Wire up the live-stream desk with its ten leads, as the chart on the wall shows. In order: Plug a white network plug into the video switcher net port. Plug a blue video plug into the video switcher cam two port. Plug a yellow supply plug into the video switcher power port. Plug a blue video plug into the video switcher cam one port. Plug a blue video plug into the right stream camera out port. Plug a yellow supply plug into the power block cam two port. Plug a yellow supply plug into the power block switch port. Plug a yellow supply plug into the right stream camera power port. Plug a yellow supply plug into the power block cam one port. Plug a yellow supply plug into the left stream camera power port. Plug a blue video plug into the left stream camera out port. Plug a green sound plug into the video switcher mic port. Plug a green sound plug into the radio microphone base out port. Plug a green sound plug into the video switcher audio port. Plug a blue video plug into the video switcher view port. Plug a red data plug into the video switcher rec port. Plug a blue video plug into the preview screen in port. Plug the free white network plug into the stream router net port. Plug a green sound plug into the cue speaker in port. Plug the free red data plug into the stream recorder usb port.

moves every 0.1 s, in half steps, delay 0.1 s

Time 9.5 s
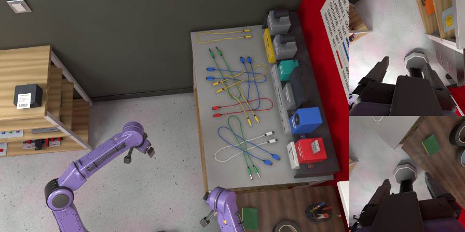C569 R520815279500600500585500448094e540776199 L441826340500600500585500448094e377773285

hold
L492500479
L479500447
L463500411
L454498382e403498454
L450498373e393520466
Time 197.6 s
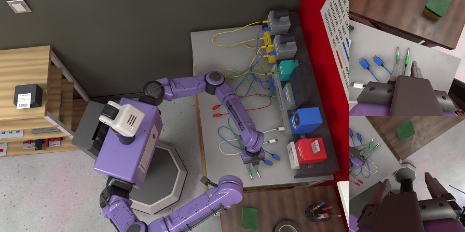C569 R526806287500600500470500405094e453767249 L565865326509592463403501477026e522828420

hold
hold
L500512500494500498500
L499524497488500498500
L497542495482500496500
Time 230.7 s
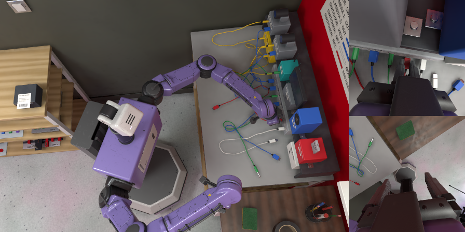C569 R525806287501600500470500405094e453767248 L605873389550587505508501400016e514824440

L530500503
L534500505
L541500505
L506508500500500500500
hold
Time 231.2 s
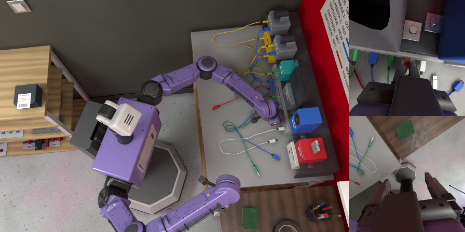C569 R524806287501600500470500405094e453767248 L606873389548587505508501400016e515824438

L504508499
hold
hold
hold
L504506499
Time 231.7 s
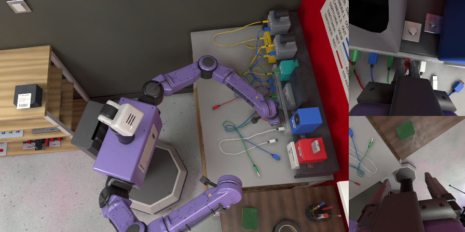C569 R525806287500600500470500405094e453767248 L606873389549587505508501400016e515824439

L502504501498500499511
hold
hold
hold
R497498501
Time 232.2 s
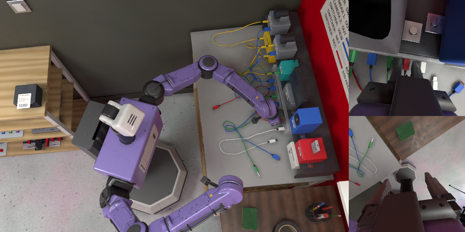C569 R526806286500600500470500405094e453767248 L606874389549587505508500400027e514824440

L494494500
L485490500
L470480497
R500500500 L450470492500502500506
L430458484500504500500
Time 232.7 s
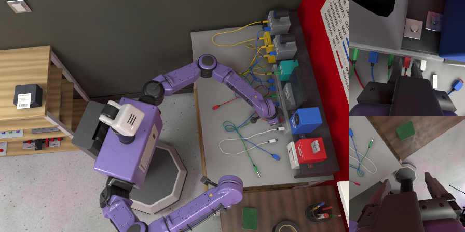C569 R526806287500600500470500405094e453767248 L603872389549587505509500400027e513822442

L416448473499508502500e476488534
L407446456499516504500
L403450435500524506500
L412466413500534506500
L428482391501544509500
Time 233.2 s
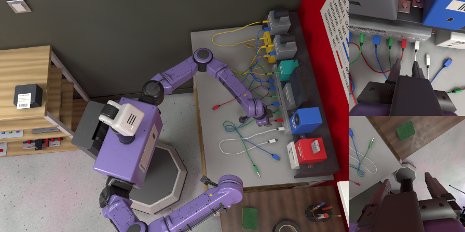C569 R526806287500600500470500405094e453767248 L586862381548588499499500400033e509819448

L459494373501552511500e535504450
R501500498 L489500364503558511500e550506423
L527502370503556511500e553514408
L557504386503550509500e553510393
L582514409502542507500e545512393
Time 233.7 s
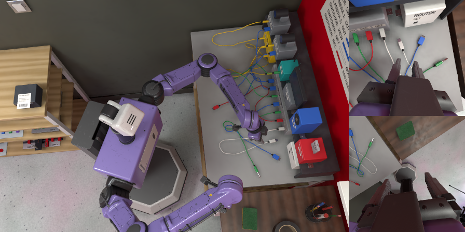C569 R526806287500600500470500405094e453767248 L581861356539591485463500407033e518820433

L591526431501534504500e535516398
L580532454499524502500e525518416
L560532471499514502500
L534522486500508500500
hold
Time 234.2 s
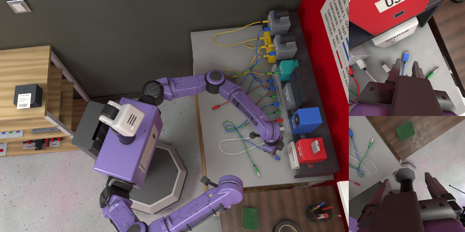C569 R526806286500600500470500405094e453767248 L596866343531593479445499416033e523823416

hold
hold
hold
L500510500497500495500
L500520500495500490500
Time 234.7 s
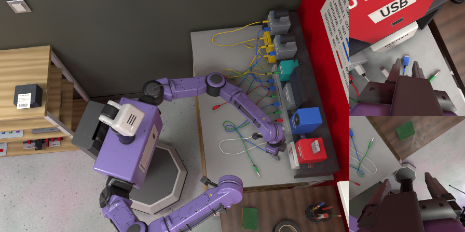C569 R526806286500600500470500405094e453767248 L597867343532592478444500417033e523823416

L499536502492500485500
L499548504489500482500
L497550501490502484500
L497546501493502489500e488530525
L500532500
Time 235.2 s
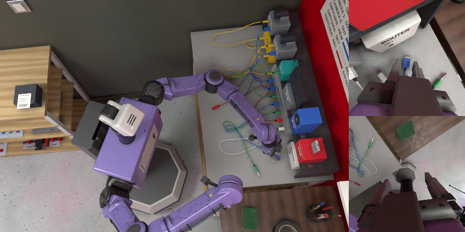C569 R526806287500600500470500405094e453767248 L597875343540587473444500417033e521827422

L500522500
L500512500
hold
hold
hold
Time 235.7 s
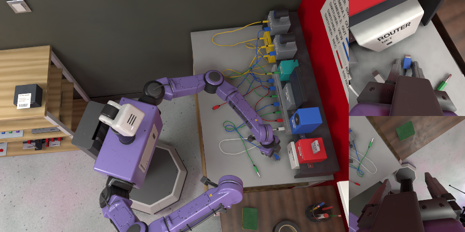C569 R526806287500600500470500405094e453767248 L597878343541587472443500418033e521830423

L500500500500500500467
hold
hold
hold
L500496500
L500488500
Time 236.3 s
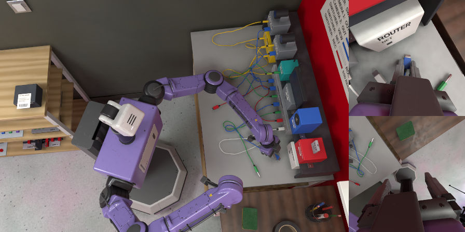C569 R526806286500600500470500405094e453767248 L597878343541587472443500418019e521830423

L493470502500498500500
L483450507
L466430514500494500500e491474535
L448416525500490500500e487470546
L430412536500486500500
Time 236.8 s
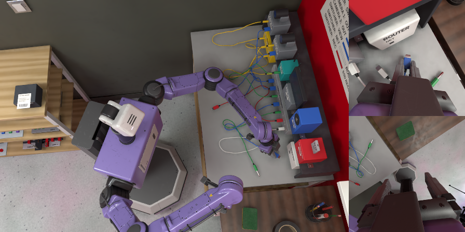C569 R526806286500600500470500405094e453767248 L594870344542586473445500417019e520827425

L418418547500482500500
L419428564500478500500
L431436583500472500500e458472579
L448438603500466500500
L467438617500462500500
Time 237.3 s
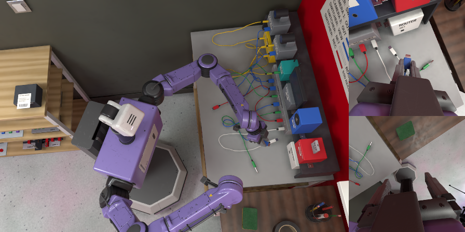C569 R526806286500600500470500405094e453767248 L578853359547586480460500408019e513819443

L477434625500460500500
L482436629500460500500
L491442627500460500500e449484555
L504454625500460500500
L532468617500464500500
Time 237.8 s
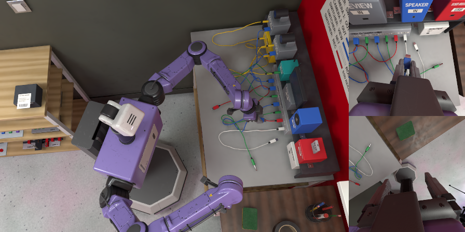C569 R526806287500600500470500405094e453767248 L575841384552585493487500401019e502815456

L562484608500468500500
L583500594500472500500
L594516580501476498500
L589526564501482498500
L578530546501488498500e521514481
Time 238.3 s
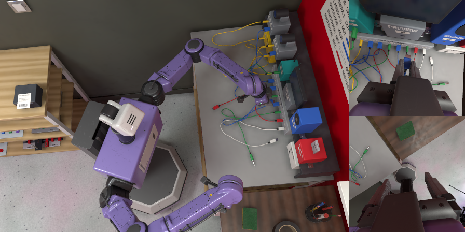C569 R526806287500600500470500405094e453767248 L591841403552586503506500400019e502814456

L560526530
L539518515
L523510505
hold
hold
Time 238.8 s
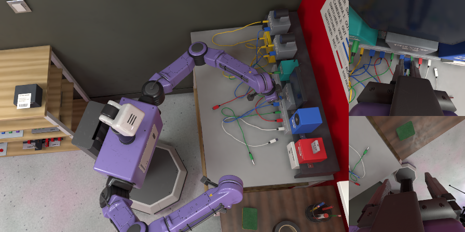C569 R526806287500600500470500405094e453767248 L599845406552585504509500400019e505816453

hold
L502500501
L504500501
L508500501501500503500
L512500502
L515500500
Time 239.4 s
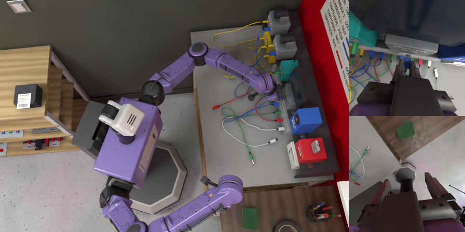C569 R526806287500600500470500405094e453767248 L600845407551586505509500400019e506816452

L515500500
L515500500
L514500502
L518500502
L520500502
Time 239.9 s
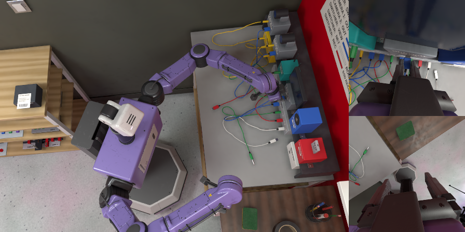C569 R526806287500600500470500405094e453767248 L602845407550586505509500400019e507816450

L524500503
L526502504
L530502505
L528502505
L532502504
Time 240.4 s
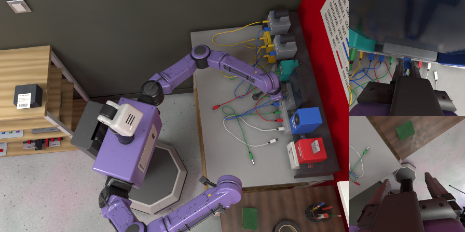C569 R525806286501600500470500405094e453767248 L604845407549587505509500400019e509815448

L536502505
L510508501500500500500
hold
hold
hold
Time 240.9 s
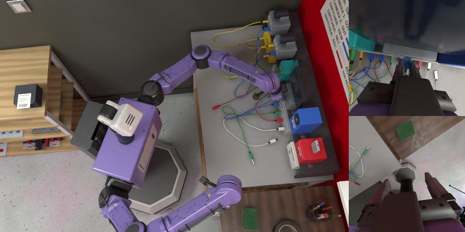C569 R526806287500600500470500405094e453767248 L604845407548587505509501400019e509815448

hold
hold
L509506499
L506506500498500499511
hold
L504504501
